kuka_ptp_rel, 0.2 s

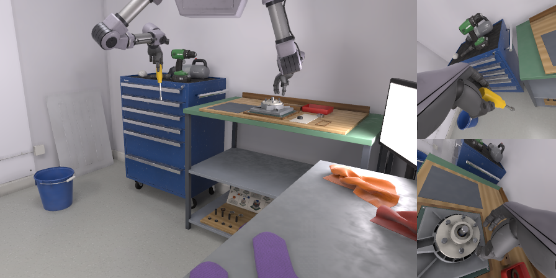R joints -5 19 106 37 -67 -30, 440 -306 972, 0 0 -100, 84 54 0, 46, tips 15 16 124, 23 78 126, 5 78 125, -11 40 66, -27 38 60. L joints -36 40 139 7 -67 44, 320 361 1087, 0 0 -100, -98 -17 0, 20, tips 14 -28 124, 22 -63 125, 5 -63 125, -12 -43 56, -28 -40 50. Torso joints 663. Base. Camera -1446 -301 1243, 94 20 -29, 21 -98 1

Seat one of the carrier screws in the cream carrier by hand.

R: PTP_REL {A1 -0.75, A2 -0.33, A3 -0.27, A4 -0.12, A5 0.53, A6 -0.69}
R: GRIP(40.3)
R: SET_thumb({thumb_x 0.5, thumb_y 1.7, thumb_z -1.0})
R: SET_index({index_x 0.4, index_y 1.4, index_z 0.0})
L: PTP_REL {A1 -0.54, A2 0.43, A3 0.08, A4 -0.16, A5 0.32, A6 0.51}
L: GRIP(5.5)
